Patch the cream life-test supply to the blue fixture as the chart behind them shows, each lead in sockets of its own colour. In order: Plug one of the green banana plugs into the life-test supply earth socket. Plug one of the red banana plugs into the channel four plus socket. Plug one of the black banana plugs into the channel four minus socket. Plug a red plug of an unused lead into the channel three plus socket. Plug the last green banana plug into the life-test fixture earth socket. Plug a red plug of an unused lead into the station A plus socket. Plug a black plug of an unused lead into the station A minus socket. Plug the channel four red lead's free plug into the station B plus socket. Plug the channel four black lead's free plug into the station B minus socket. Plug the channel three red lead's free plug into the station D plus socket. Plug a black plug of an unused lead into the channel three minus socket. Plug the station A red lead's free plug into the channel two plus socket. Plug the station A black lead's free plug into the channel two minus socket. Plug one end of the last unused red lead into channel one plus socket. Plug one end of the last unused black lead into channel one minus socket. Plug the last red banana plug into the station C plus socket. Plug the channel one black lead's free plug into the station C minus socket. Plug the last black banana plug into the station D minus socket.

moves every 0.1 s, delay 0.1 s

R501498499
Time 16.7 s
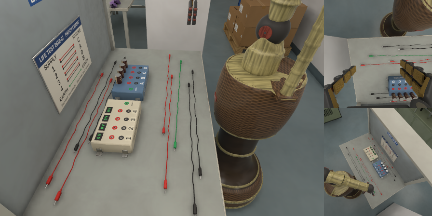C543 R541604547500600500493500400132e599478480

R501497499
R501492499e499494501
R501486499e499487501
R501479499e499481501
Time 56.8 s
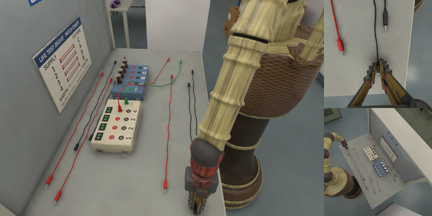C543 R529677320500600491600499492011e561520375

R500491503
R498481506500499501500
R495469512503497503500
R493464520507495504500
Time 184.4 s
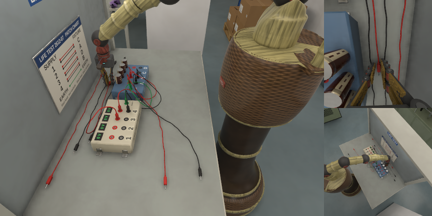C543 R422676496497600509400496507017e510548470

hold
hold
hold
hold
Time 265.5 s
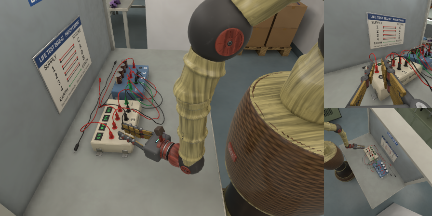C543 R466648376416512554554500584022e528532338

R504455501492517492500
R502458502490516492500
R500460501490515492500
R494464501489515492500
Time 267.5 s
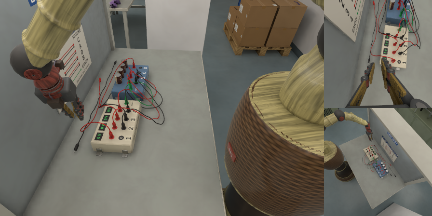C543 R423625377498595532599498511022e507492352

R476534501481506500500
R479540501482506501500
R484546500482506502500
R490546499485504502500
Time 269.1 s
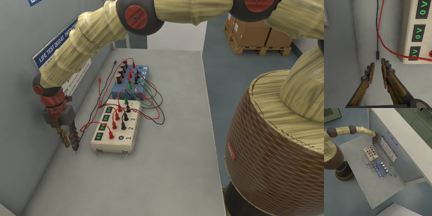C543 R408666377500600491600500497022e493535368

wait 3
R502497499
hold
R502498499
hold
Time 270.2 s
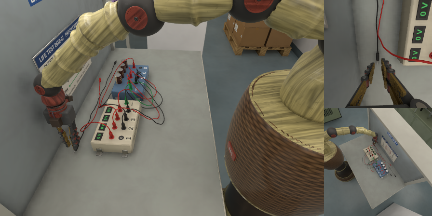C543 R408667378500600491600500497022e493536369

R502515514500502501500
R502516508
R501513504501501501500
R502510500501501500500
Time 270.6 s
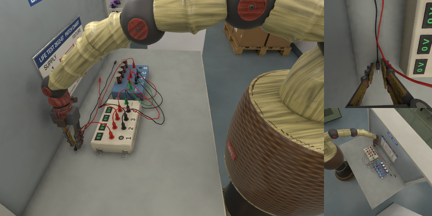C543 R408674384500600491600500495022e493543372

R502506499500501500500
R502502499
hold
hold
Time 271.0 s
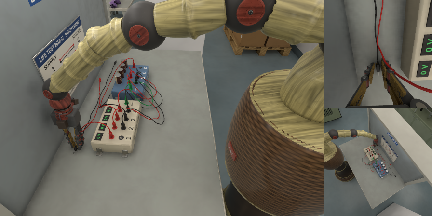C543 R408676384500600491600500494022e493546372

hold
hold
R502502499500500501478
hold
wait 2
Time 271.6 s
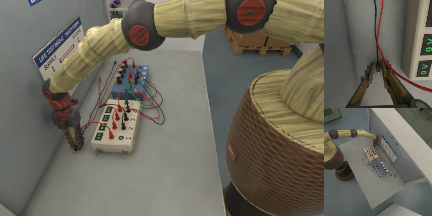C543 R408676384500600492600500494023e493546372

hold
hold
hold
hold
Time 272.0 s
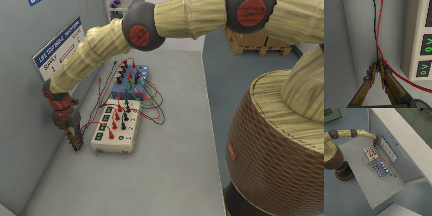C543 R408676384500600492600500493012e493547372

hold
hold
hold
hold
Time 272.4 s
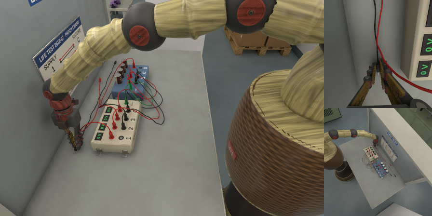C543 R408677384500600492600500493011e493547372

R501492499
R501481499
R502465500
R505455500
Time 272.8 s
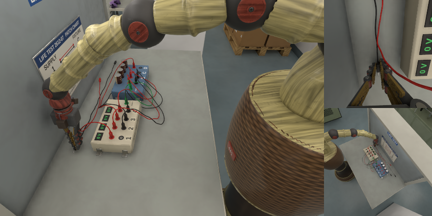C543 R408674384499600492600501494011e493543372

R507448499
R508445498
R510443498
R514445498502498500500
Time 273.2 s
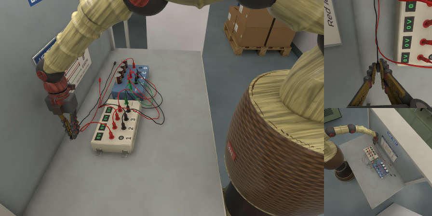C543 R410654384498600492600502494011e495523372

R518451499507495503500
R521456498512493505500
R523462498515492507500
R524467498515491507500
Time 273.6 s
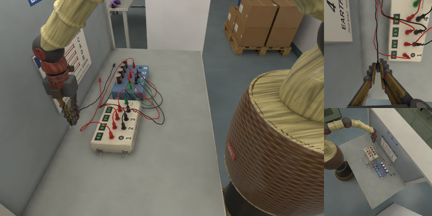C543 R417635384493600500600507500011e503499368

R527473498515491507500
R527477498515491507500
R528480498515491508500
R529483498515491508500
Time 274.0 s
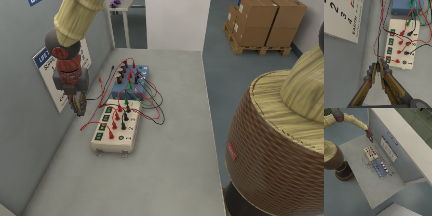C543 R427623384481596520598516515011e514482360

R530485498515491508500
R530487497515491507500
R530489498515491507500
R530491499515491508500
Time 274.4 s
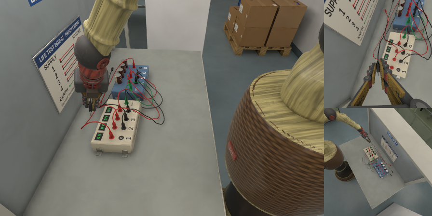C543 R439617383466587536592523532011e530476354

R530494499515491508500
R530496499515491508500
R531498499515491508500e531515492
R530499499515491508500e520510493
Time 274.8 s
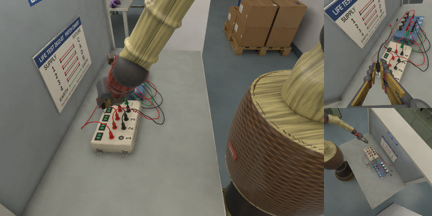C543 R451614383451573548584524548011e549481349

R530502500515491508500e510510494
R529505500515491508500e502512495
R528511499514492508500e491519495
R525516499514492508500e479526495
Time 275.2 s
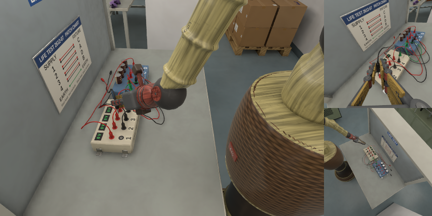C543 R462615382438557554575522562011e556485347

R520523500515491508500e466535496
R514528501515491508500
R506530501514491508500
R501529502513492508500
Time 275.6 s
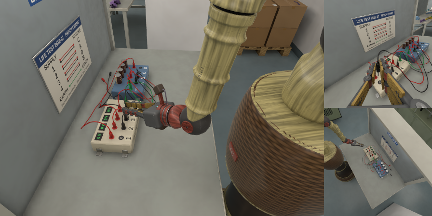C543 R471624381424535555563515576011e546498345

R496530503513492507500
R490531503513492507500
R488530502512493506500
R488528503510495505500
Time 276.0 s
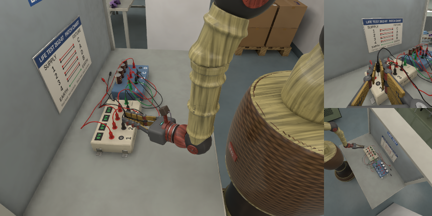C543 R470635381416518551553508584011e536522347

R489525503507496503500e467540508
R490523503
R491521503
R494514502e484517501
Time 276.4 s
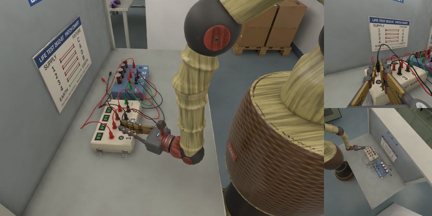C543 R464648382412507546546500589011e526539350

R499509501
hold
R500499501
hold
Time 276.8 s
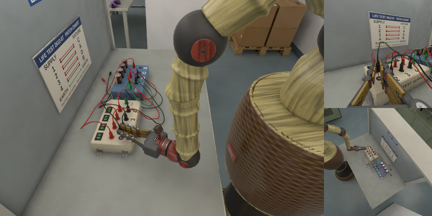C543 R462653382412507546547500588011e522544350

hold
hold
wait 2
R500499501
hold
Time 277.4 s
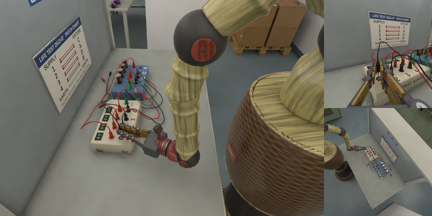C543 R461653382412507547547500588011e522544350

R500499501
hold
hold
R501502501
R501505502
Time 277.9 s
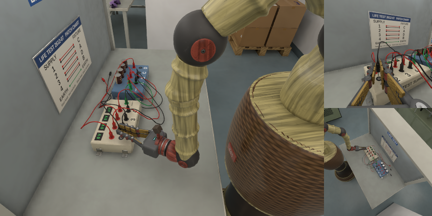C543 R461653382412507547547500588011e522544350

R501506502
R501505501
R501503500
R501503500
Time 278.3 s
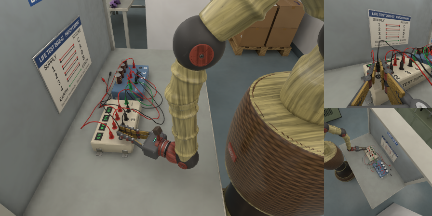C543 R461656383412507547547500588011e522547351

R501503500
R501503501
hold
hold
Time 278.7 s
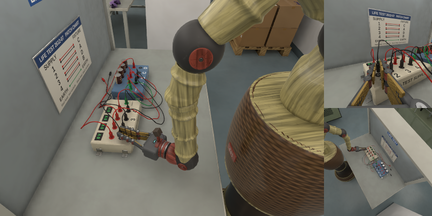C543 R461658383412506547547500588011e521549351

hold
R502502500
R502506501
R502509501499500499500
R502509501499500498500
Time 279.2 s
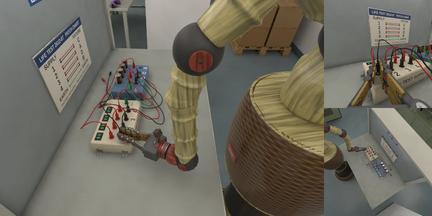C543 R461659383412506546547500588011e521550351

R502509501
R502509501499500497500
R502510501
R502512501
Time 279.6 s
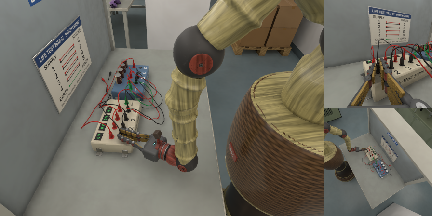C543 R461660383412506547547500588011e521552351

R502512501498500496500
R502511501
R502507501498500497500
R502503501499500498500
